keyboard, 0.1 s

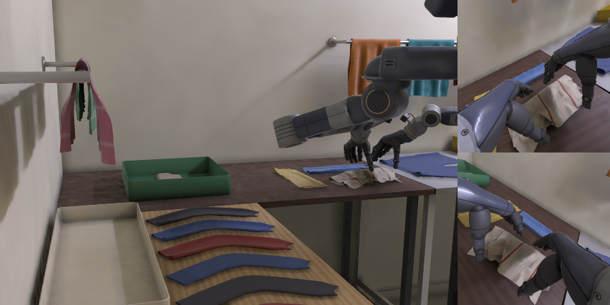R 578 392 1857, -31 94 -10, -55 -9 83, 96, tips 15 -10 124, 21 100 126, 4 103 125, -13 104 121, -28 103 103. L 499 392 1825, 29 95 14, 17 9 -98, 96, tips 15 9 124, 21 -103 125, 4 -104 125, -12 -104 121, -28 -102 104. Base. Camera 468, 0 19 98, 100 0 0

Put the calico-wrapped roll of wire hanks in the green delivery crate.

R> a1 w2 L> a1 w2
